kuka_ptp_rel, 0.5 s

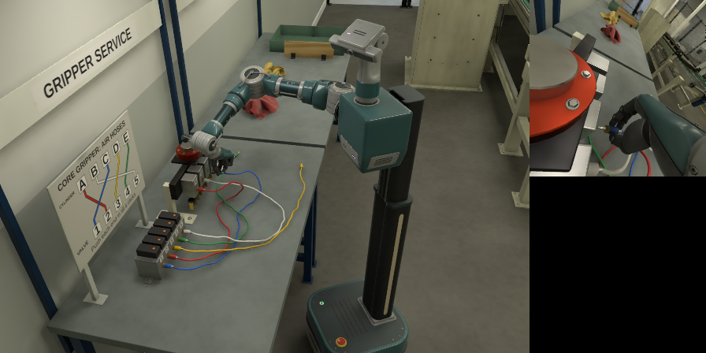R joints 95 44 -115 86 -89 106 0, 504 -299 116, 5 -5 -100, -74 -68 0, 9, tips 14 33 124, 24 55 126, 6 59 125, -10 43 56, -22 42 51. Torso joints 758. Base. Camera 726 1212 1164, -21 -79 -58, -96 28 -4

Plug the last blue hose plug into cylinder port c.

PTP_REL {A1 -0.46, A2 -1.28, A3 0.11, A4 -4.53, A5 -0.39, A6 -0.02, A7 -2.71}
GRIP(0.0)
